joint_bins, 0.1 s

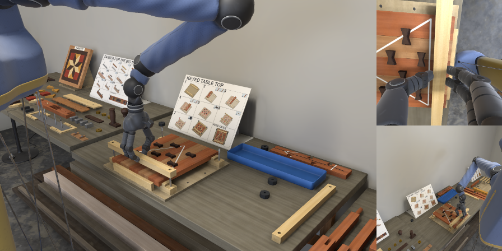R joints 69 74 -116 135 -59 -35 -13, 334 -399 110, -2 -1 -100, -91 42 1, 23, tips 0 -23 175, 15 23 178, -15 23 178. Torso joints 900. Base. Camera -776 -992 724, 88 31 -37, 32 -95 -2

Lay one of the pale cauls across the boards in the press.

126 127 128 125 131 127 126 15 128 128 128 128 128 128 128 128 128 128 128 128 128
